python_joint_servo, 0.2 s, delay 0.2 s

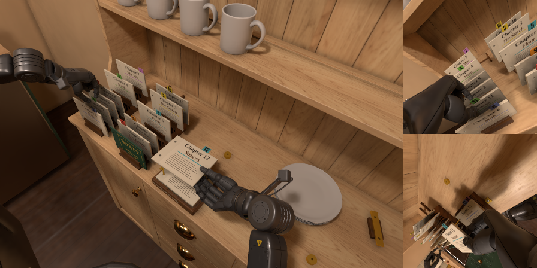R joints 53 38 -42 95 -78 74 -59, 479 -47 150, -10 99 4, 12 5 -99, 0, tips 16 38 124, 22 54 126, 4 53 126, -12 51 121, -28 50 109. L joints 92 98 -86 127 63 -63 47, 390 434 137, 9 2 -100, -97 -21 -9, 5, tips 15 -32 124, 16 -62 126, 6 -44 74, -10 -40 66, -21 -39 59. Torso joints 302. Base. Camera 219 -300 726, 45 47 -76, 75 -66 3
right.servo_j([0.924, 0.658, -0.737, 1.657, -1.355, 1.296, -1.028])
right.gripper.move(0.000)
right.move_thumb(0.016, 0.038, 0.124)
right.move_index(0.022, 0.054, 0.126)
right.move_middle(0.004, 0.053, 0.126)
right.move_ring(-0.012, 0.051, 0.121)
right.move_little(-0.028, 0.050, 0.109)
left.servo_j([1.606, 1.708, -1.496, 2.211, 1.098, -1.094, 0.827])
left.gripper.move(0.005)
left.move_thumb(0.015, -0.032, 0.124)
left.move_index(0.016, -0.062, 0.126)
left.move_middle(0.006, -0.044, 0.074)
left.move_ring(-0.010, -0.040, 0.066)
left.move_little(-0.021, -0.039, 0.059)
torso.move(0.302)
base.move(0.000, 0.000, 0.000)

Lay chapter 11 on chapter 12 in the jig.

right.servo_j([0.905, 0.661, -0.747, 1.658, -1.377, 1.277, -1.040])
right.move_thumb(0.016, 0.053, 0.119)
right.move_index(0.021, 0.045, 0.122)
right.move_middle(0.004, 0.050, 0.125)
right.move_ring(-0.012, 0.049, 0.122)
left.servo_j([1.583, 1.707, -1.516, 2.212, 1.067, -1.064, 0.841])
left.gripper.move(0.000)
left.move_thumb(0.015, -0.037, 0.124)
left.move_index(0.016, -0.057, 0.126)
left.move_middle(0.006, -0.043, 0.074)
left.move_ring(-0.010, -0.040, 0.065)
